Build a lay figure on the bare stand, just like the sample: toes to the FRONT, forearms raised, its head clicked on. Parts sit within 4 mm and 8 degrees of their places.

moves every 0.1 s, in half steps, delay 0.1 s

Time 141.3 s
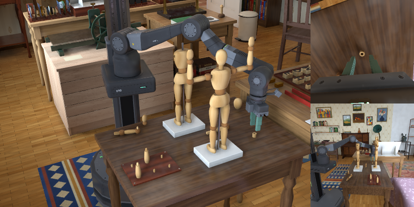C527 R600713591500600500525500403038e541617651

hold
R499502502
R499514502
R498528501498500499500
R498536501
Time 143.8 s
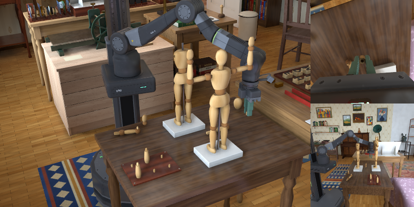C527 R592696597500600499525499403017e534595657

R443394532
R443394532
R442394529
R441394525
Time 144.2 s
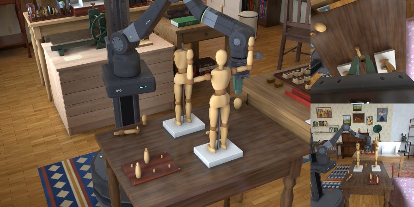C527 R580673604500600499525499403017e521575664

R440392521
R437392518
R434394513
R431396508
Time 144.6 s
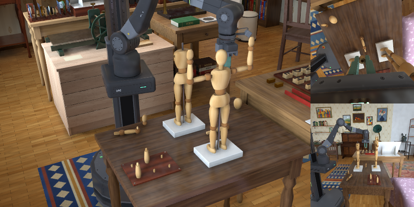C527 R568650609500600499525499403017e507561672

R430396505
R424400504
R416408503
R406426509
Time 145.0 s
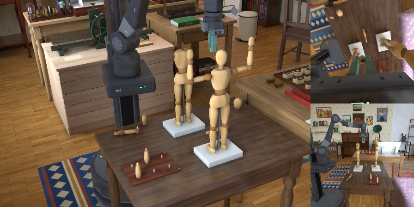C527 R553627610500600500525500403017e493551679

R400446517
R404476525
R417502531
R443518525
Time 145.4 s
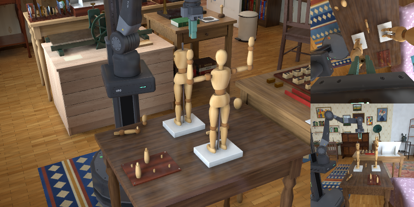C527 R533615613500600500525500403017e479545687

R471524515
R488518505
hold
hold
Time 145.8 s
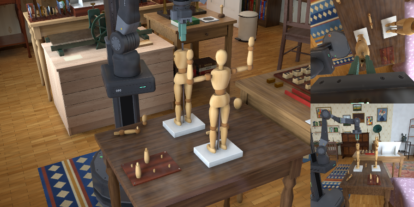C527 R525619616500600500525500403017e474543691

hold
R499504502501500498490
R499508502
R498510499
R498512499
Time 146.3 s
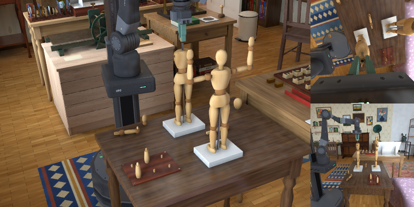C527 R525620616500600500525500403017e473543691

R498512501
R499512502
R499512502
R498512501
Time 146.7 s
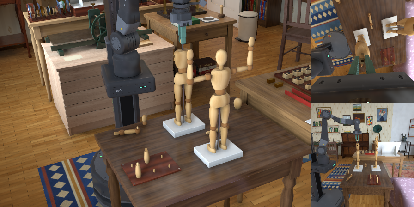C527 R525622616500600500525500403016e474543691

R498512501
R498512501
R499512502
R499512502
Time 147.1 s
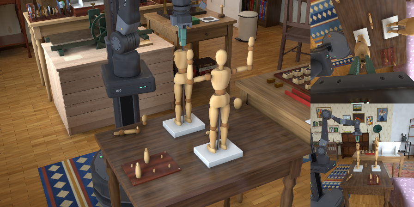C527 R525624616500600500525500403016e474543690

R498512501
R498510501
R498510501
R499512502
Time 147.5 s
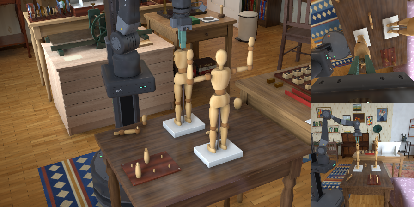C527 R525627616500600500525500403016e475543690

R499512502
R498512501
R498510501
hold
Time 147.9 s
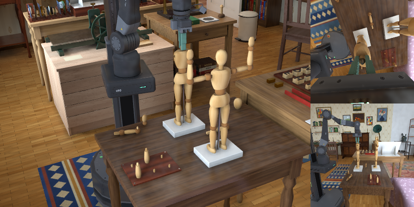C527 R525629616500600500525500403016e475543689

hold
R498502501500500500514
hold
hold
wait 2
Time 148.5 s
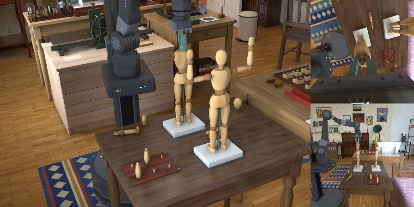C527 R525629616500600500525500403030e475543689

hold
R500498500
R500482500
R499466502
R502452501
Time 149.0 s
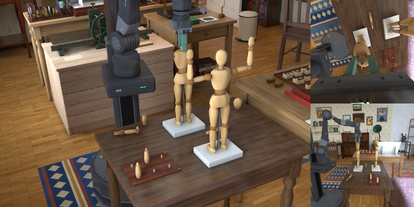C527 R525628616500600500525500403031e475543689

R510448494500498500500
R532460484500496500500
R553480473500494500503
R567514469500492500500
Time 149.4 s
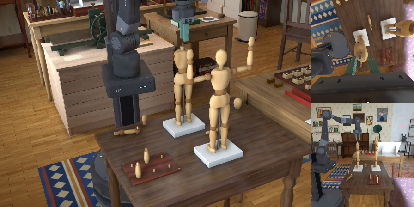C527 R528618615500600500526500403031e476544689

R568546471500492500506
R563578476500492500500
R555600482500492500503
R547612488499494498500
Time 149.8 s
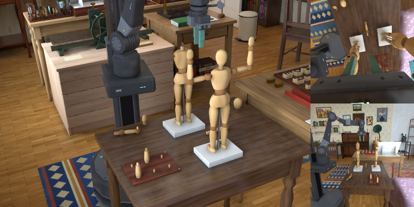C527 R543626608500600500532500405037e488549680

R541616493499494498500
R535618495
R532620497500496500500
R530618498498494499500
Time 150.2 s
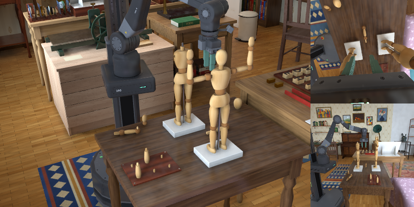C527 R552651606500600500536500407040e499556672

R527620499499494498500
R525620501499494498500
R525620501
R524620503500496500500
